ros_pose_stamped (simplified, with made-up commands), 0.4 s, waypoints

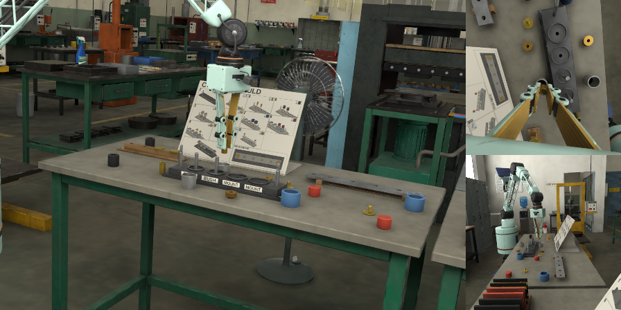R 496 -653 118, 1 -1 -100, -95 32 -2, 17. Base. Camera -1049 -1403 481, 88 41 -23, 44 -90 8
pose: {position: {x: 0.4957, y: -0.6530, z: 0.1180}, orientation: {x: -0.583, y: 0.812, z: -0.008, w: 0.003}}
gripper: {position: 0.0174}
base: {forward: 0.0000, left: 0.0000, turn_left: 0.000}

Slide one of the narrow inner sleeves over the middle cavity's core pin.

pose: {position: {x: 0.4252, y: -0.6669, z: 0.1402}, orientation: {x: -0.705, y: 0.709, z: 0.002, w: 0.002}}
gripper: {position: 0.0097}
